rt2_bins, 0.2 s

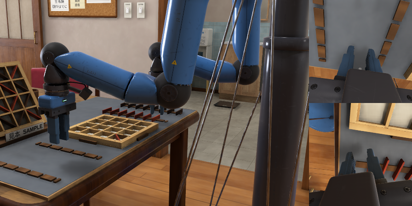R 352 -142 784, 0 1 -100, 94 34 0, 27. L 417 318 802, 0 0 -100, 1 -100 0, 26. Base. Camera -249 1004 1120, 46 -86 -23, -88 -47 1

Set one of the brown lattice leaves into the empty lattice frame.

0 126 92 128 128 128 113 182 128 128 128 128 128 128 184 128 128 128
